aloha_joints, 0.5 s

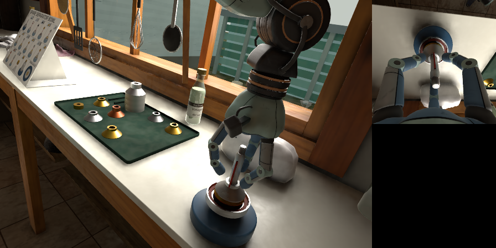R joints 16 35 73 3 67 -112, 555 -154 117, -3 2 -100, -9 100 2, 38, tips 0 -27 147, 24 13 147, -23 13 147. Torso joints 280. Base. Camera 326 -442 351, 34 84 -41, 94 -30 16
[0.275, 0.604, 1.271, 0.050, 1.173, -1.956, 0.27, 0.000, -0.027, 0.147, 0.024, 0.013, 0.147, -0.023, 0.013, 0.147, 0.280, 0.000, 0.000, 0.000]

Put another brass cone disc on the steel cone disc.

[0.246, 0.429, 1.300, 0.048, 1.254, -1.860, 0.27, 0.000, -0.027, 0.147, 0.024, 0.013, 0.147, -0.024, 0.013, 0.147, 0.280, 0.000, 0.000, 0.000]
